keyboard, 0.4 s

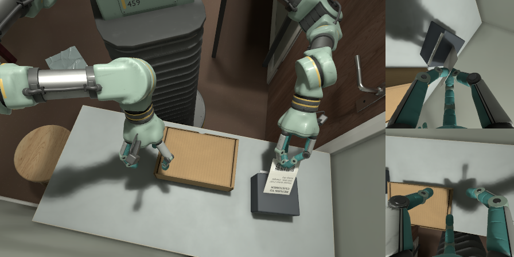R -86 569 154, 6 93 -36, -81 25 52, 73, tips 0 -45 146, 38 22 146, -38 22 147. L 274 576 147, -8 71 -70, 81 -36 -46, 0, tips 0 5 147, 8 -5 146, -7 -4 146. Base. Camera 1534, 4 92 38, 100 -4 0

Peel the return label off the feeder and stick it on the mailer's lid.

L> a32 r11 w5 k1 e14 j1
